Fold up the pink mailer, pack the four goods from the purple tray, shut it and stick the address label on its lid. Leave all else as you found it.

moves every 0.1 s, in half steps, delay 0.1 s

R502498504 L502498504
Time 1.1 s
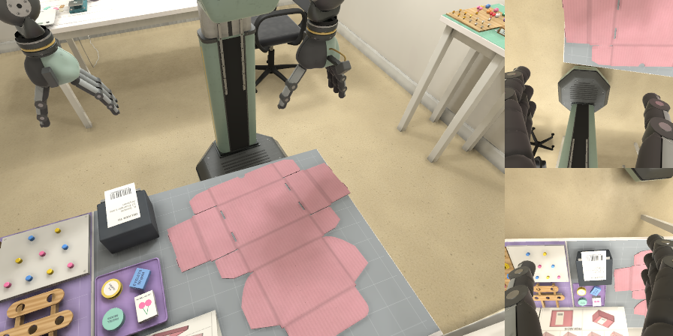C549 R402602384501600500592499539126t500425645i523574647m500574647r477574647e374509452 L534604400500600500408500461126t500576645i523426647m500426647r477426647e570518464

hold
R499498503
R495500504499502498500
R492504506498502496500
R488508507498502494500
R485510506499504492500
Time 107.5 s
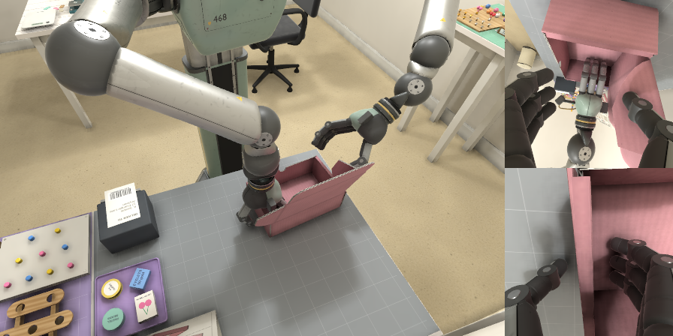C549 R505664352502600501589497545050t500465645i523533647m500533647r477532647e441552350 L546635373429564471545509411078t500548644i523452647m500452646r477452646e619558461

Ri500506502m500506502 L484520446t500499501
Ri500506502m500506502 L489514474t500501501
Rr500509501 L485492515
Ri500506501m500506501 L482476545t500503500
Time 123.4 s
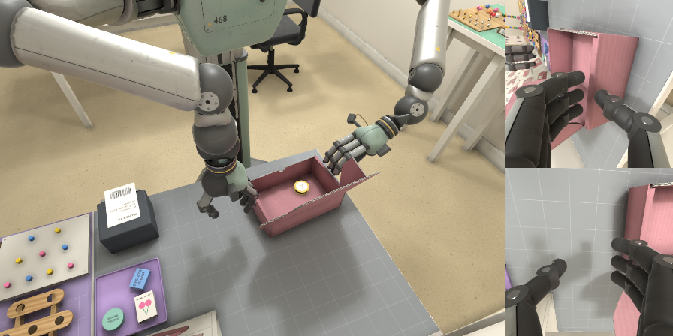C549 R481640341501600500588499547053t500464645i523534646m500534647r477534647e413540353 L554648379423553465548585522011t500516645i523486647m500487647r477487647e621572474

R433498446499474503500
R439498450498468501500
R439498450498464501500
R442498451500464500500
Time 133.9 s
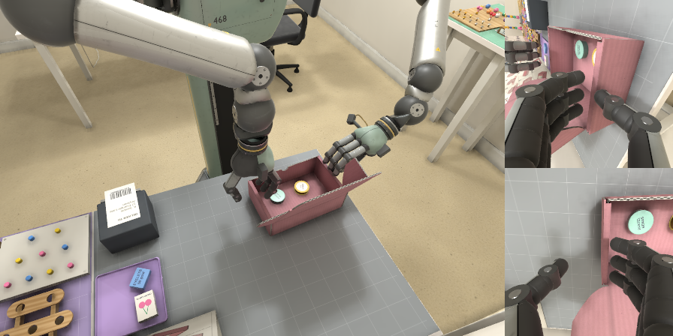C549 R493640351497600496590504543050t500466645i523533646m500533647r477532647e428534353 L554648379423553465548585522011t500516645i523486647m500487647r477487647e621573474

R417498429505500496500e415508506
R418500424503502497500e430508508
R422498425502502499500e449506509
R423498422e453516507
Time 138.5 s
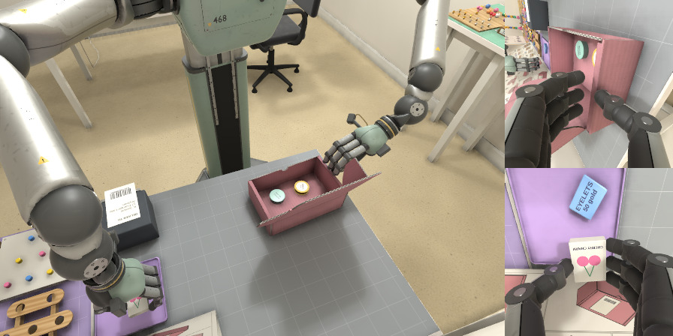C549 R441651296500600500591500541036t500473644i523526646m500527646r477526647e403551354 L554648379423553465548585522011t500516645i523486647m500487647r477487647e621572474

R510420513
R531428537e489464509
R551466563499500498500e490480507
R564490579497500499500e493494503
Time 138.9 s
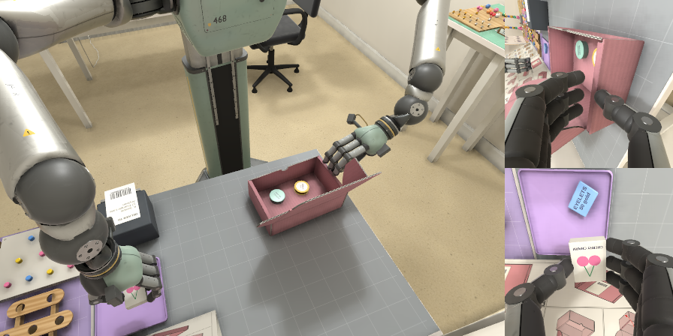C549 R447639303500600499591500541035t500473644i523526646m500527646r477526647e399545356 L554648380423553465548585522011t500516645i523486647m500487647r477487647e621572474

R568498582e500500500
R572502587499502498500e507502497
R571500585499502498500e519496494
R571498585497500499500
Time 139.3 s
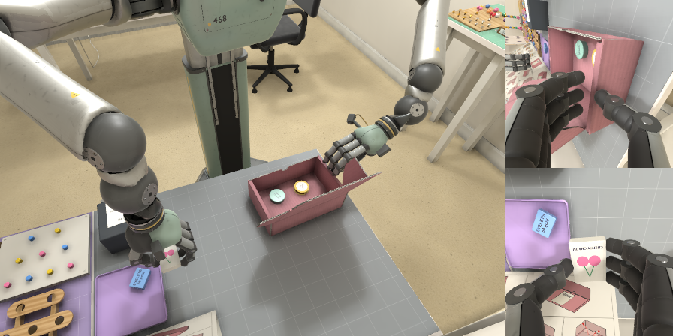C549 R462639321501600497592500540035t500473644i523526646m500527646r477526647e400545356 L554648379423553465548585522011t500516645i523486647m500487647r477487647e621573474

R571500585497500499500
R575500583498500496500e545484487
R576500576e557478486
R578500567500500496500e568488486
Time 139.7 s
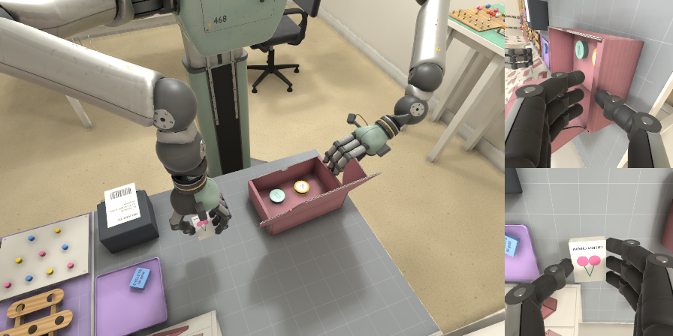C549 R476640336502600495592500540035t500473644i523526646m500527646r477526647e409542354 L554648379423553465548585522011t500516645i523486647m500487647r477487647e621572474

R587502561
R593500550502500495500
R601500542501500493500
R601500537503500492500
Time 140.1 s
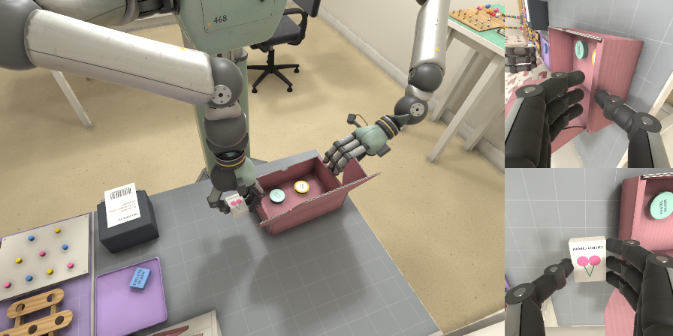C549 R495640348504600496592498540035t500473644i523526646m500527646r477526647e426542351 L554648379423553465548585522011t500516645i523486647m500487647r477487647e621573474

R601500537503500492500e587504500
R599500538501500493500
R598500536501500491500
R598502536501500491500
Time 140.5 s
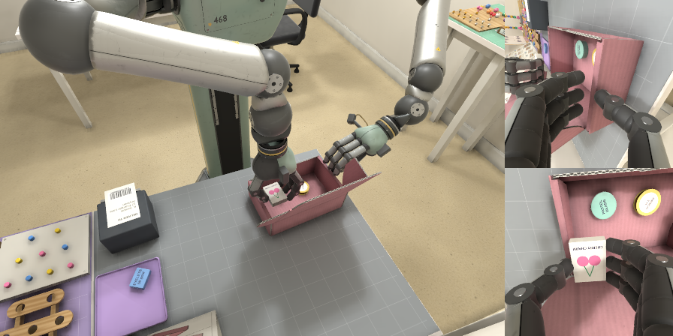C549 R518640356509600498591492540035t500473644i523526646m500527646r477526647e444544351 L554648379423553465548585522011t500516645i523486647m500487647r477487647e621572474

R590508533501500493500
R567530526e567522515
R543556514
R522574506499498498500
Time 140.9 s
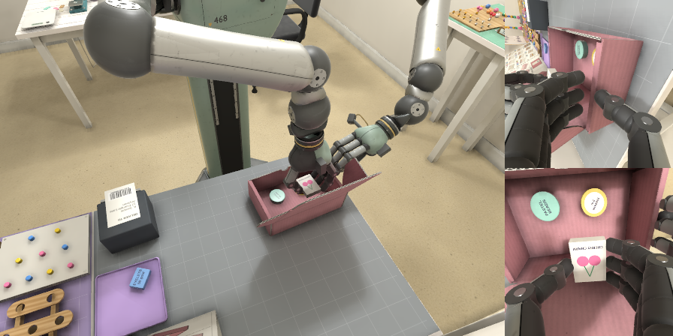C549 R537647362513599499591489540035t500473644i523526646m500527646r477526647e459549354 L554648380423553465548585522011t500516645i523486647m500487647r477487647e621573474

R512580503
R507568501499500498500
R505550502t500506499i500496499m500497500r500495499
R501526502t500502500i500499500m500499500r500498500
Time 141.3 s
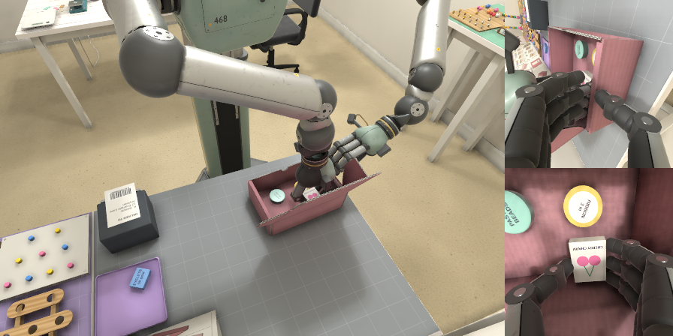C549 R539662363513599499591488540036t500473644i523526646m500527646r477526647e464559355 L554648379423553465548585522011t500516645i523486647m500487647r477487647e621573474

Rt500499500i500501500m500501500r500501500
hold
Rt500499500i500501500m500501500r500501500
Rt500499500i500501500m500501500r500501500
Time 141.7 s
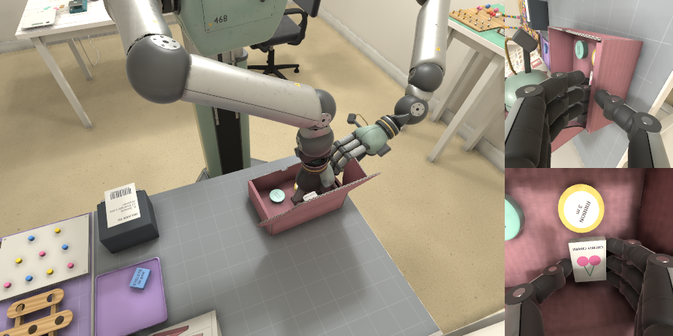C549 R540663363513599499591488540039t500472644i523528646m500528647r477528647e464559355 L554648380423553465548585522011t500516645i523486647m500487647r477487647e621573474

Rt500497500i500503500m500503500r500503500
Rt500495500i500504500m500504500r500504500
Rt500495500i500503500m500503500r500503500
Rt500495500i500501500m500501500
Rt500496500
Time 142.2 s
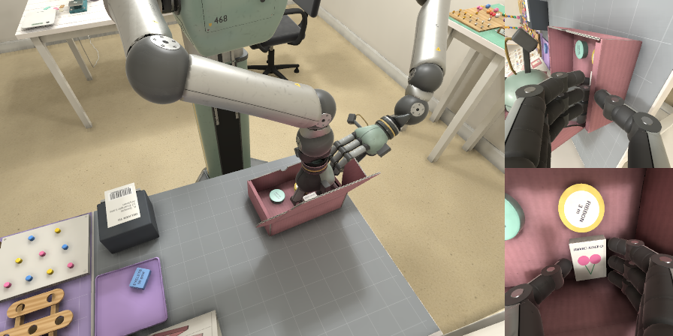C549 R540663363513599498591488540045t500468644i523531646m500531647r477531647e464559355 L554648380423553465548585522011t500516645i523486647m500487647r477487647e621573474

hold
R496492502
R492456501t500498500
R487414501t500499500
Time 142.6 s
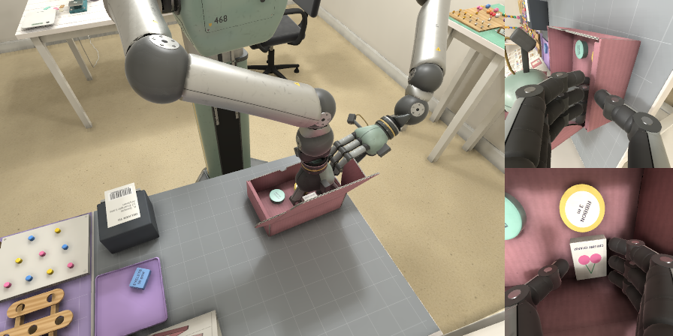C549 R539660363513599498591488540047t500466644i523531646m500531647r477531647e462558355 L554648379423553465548585522011t500516645i523486647m500487647r477487647e621573474

R483394501t500500501
R474404500i500499500m500498500r500498500
R449438487502500504500i500500501m500499500r500499500
R423474472501500506500t500504500i500498500m500498500r500497500
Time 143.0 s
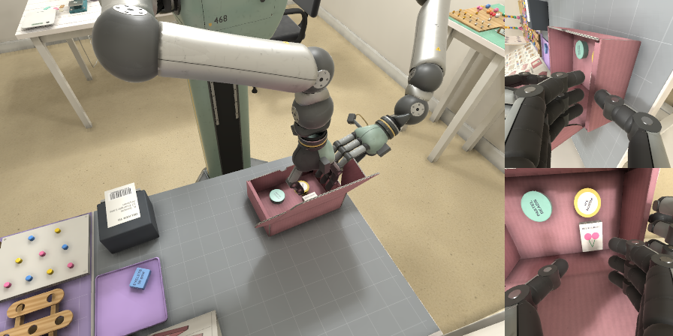C549 R530640361512599498591490540047t500466645i523531647m500530647r477530647e454547353 L554648380423553465548585522011t500516645i523486647m500487647r477487647e621573474

R404492465501500508500t500501500i500499500m500499500r500499500
R399498463501500508500t500502500r500498500e425490488
R399498463501500508500r500500499e423488492
R399498463501500506500e422492496
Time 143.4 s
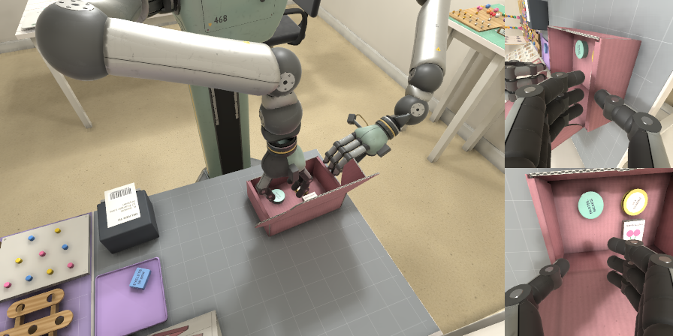C549 R509640352507600499591494540044t500468645i523530647m500530647r477529646e437544350 L554648379423553465548585522011t500516645i523486647m500487647r477487647e621572474

R399498463501500508500r500501500e421496499
R399498463501502508500e425492504
R401498462501504508500e437476510
R400498460501506506500e434478513
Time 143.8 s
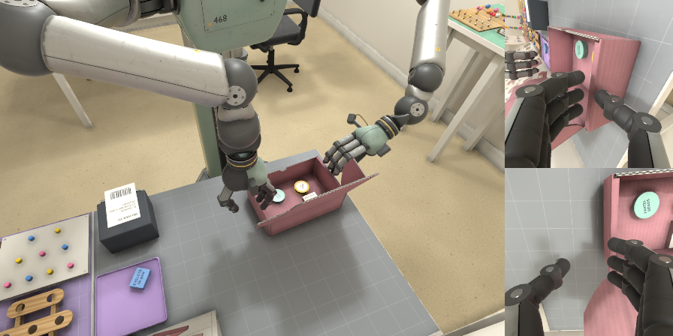C549 R491640345503600500592498539044t500468645i523530647m500530647r477530647e420542351 L554648379423553465548585522011t500516645i523486647m500487647r477487647e621573474

R402496455500512504500e432492514
R403498452502520504500e430504515
R406498449501526502500e435508517
R406498447499530503500e436508519
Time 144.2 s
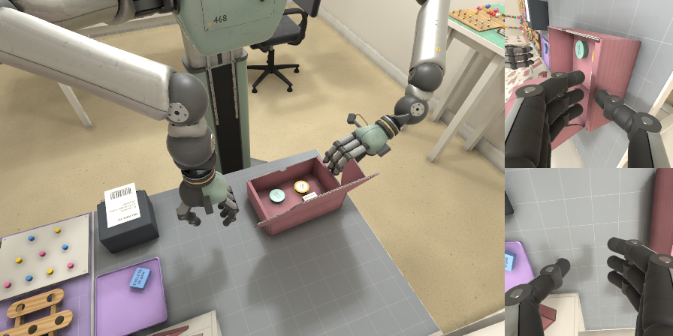C549 R470640335500600500596500526044t500468645i523530647m500530647r477530647e404541355 L554648379423553465548585522011t500516645i523486647m500487647r477487647e621573474

R407496446498532501500e443508520
R409496445500534500500
R410496447500532500500
R412498446499532503500
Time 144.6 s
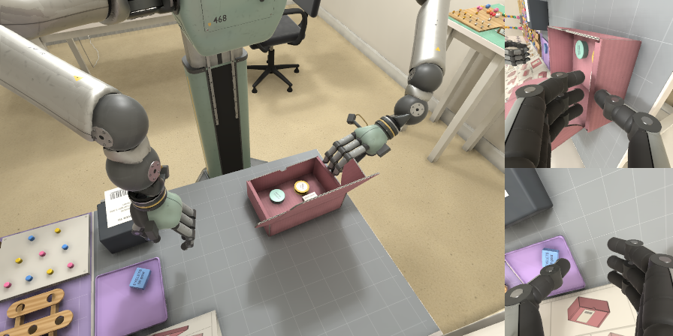C549 R448639321501600500600499499044t500468645i523530647m500530647r477530647e391543360 L554648379423553465548585522011t500516645i523486647m500487647r477487647e621572474

R415502449499530503500
R421512453498528501500
R449542472498518501500
R475568487498510501500
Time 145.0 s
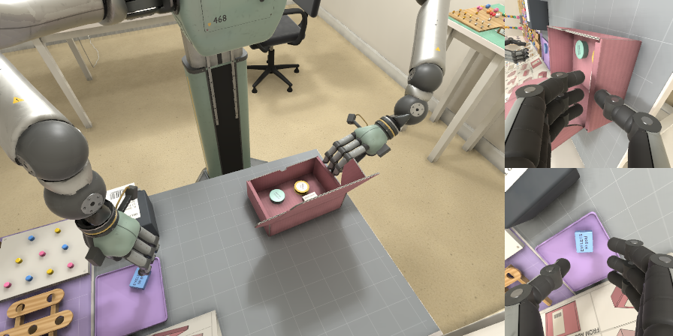C549 R434646312500600500598500482044t500468645i523530647m500530647r477530647e386547362 L553648379423553465548585522011t500516645i523486647m500487647r477487647e621572474

R492550497
R500516500
R502498504
hold
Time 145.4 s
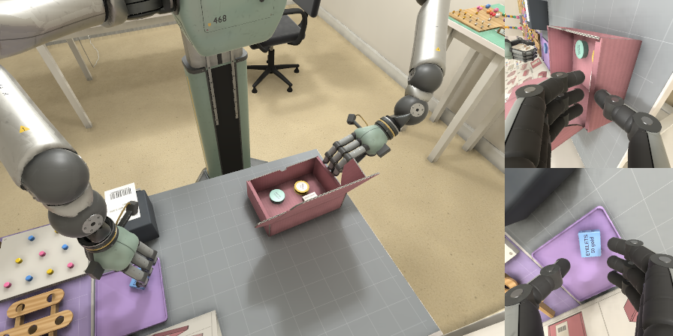C549 R433650312500600500598500481044t500468645i523530647m500530647r477530647e387550362 L554648379423553465548585522011t500516645i523486647m500487647r477487647e621572474

R501496502500500500500
R501498502
R501516502
R500546504
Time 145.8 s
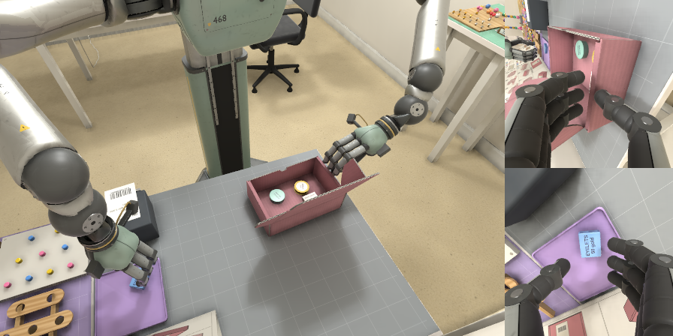C549 R434651312500600500598500481044t500468645i523530647m500530647r477530647e387551362 L554648379423553465548585522011t500516645i523486647m500487647r477487647e621572473

R498562505
R500558504
R499540503
R499516503
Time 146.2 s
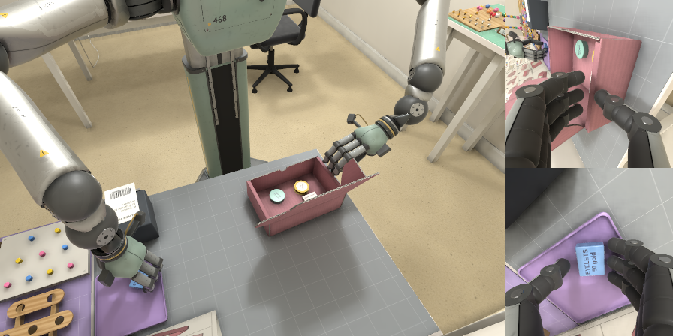C549 R434664312500600500598500481043t500468645i523530646m500529646r477530646e389556360 L554648379423553465548585522011t500516645i523486647m500487647r477487647e621572474

hold
R499500503t500504500i500497500m500497500r500497500
Rt500507500i500493500m500493500r500493500
Rt500510500i500490500m500490500r500490500
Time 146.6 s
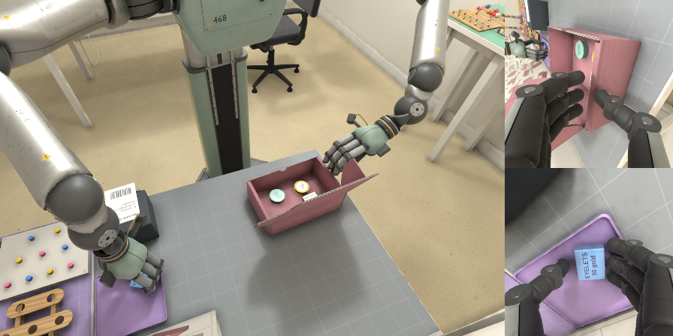C549 R434664312500600500598500481039t500471645i523528646m500527646r477528647e389556360 L554648379423553465548585522011t500516645i523486647m500487647r477487647e621572474

Rt500501500i500499500m500499500r500499500
Rt500505499i500498500m500499500r500497500
Rt500507498i500498499m500497499r500497499
Rt500510497i500496499r500495499
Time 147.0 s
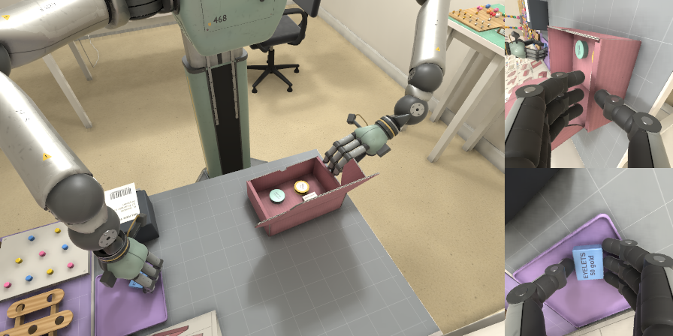C549 R434664312500600500598500481031t500476645i523524646m500524647r477525647e389556360 L554648379423553465548585522011t500516645i523486647m500487647r477487647e621572474

Rm500495499r500494499
Ri500494499m500493499r500493499
hold
R497492503t500508498
R497476503
